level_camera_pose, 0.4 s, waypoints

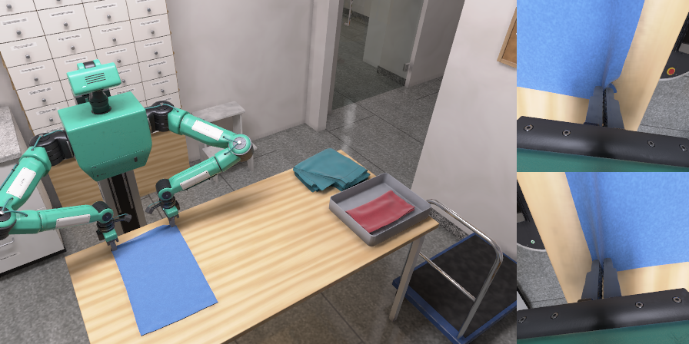R -639 1350 1201, 1 100 0, 52 0 -85, 4. L -409 1348 1338, 0 100 1, -52 -1 85, 3. Base. Camera 1369, -1 62 79, 100 1 0
R340838550501600500552500415004 L398837584500600501448499585003 B500500500

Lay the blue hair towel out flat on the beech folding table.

R340838551501600500552500415033 L398837585500600501448499585033
